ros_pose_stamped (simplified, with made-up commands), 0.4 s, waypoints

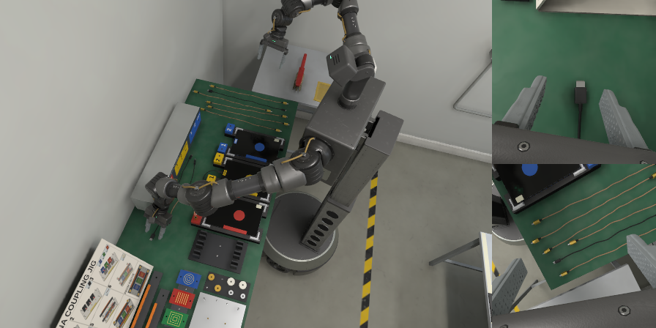R 480 -293 363, 0 34 -94, 100 0 0, 110. L 541 626 56, -2 57 -82, 100 3 0, 59. Base. Camera 10 875 1475, 22 -46 -86, -87 -50 5
right_pose: {position: {x: 0.4803, y: -0.2934, z: 0.3633}, orientation: {x: -0.697, y: -0.697, z: -0.121, w: 0.123}}
right_gripper: {position: 0.1100}
left_pose: {position: {x: 0.5409, y: 0.6258, z: 0.0561}, orientation: {x: -0.666, y: -0.683, z: -0.208, w: 0.214}}
left_gripper: {position: 0.0592}
base: {forward: 0.0000, left: 0.0000, turn_left: 0.000}

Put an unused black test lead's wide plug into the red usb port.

right_pose: {position: {x: 0.4805, y: -0.2935, z: 0.3632}, orientation: {x: -0.697, y: -0.697, z: -0.121, w: 0.123}}
left_pose: {position: {x: 0.5418, y: 0.6249, z: 0.0166}, orientation: {x: -0.666, y: -0.683, z: -0.208, w: 0.215}}
base: {forward: -0.0001, left: 0.0000, turn_left: 0.000}
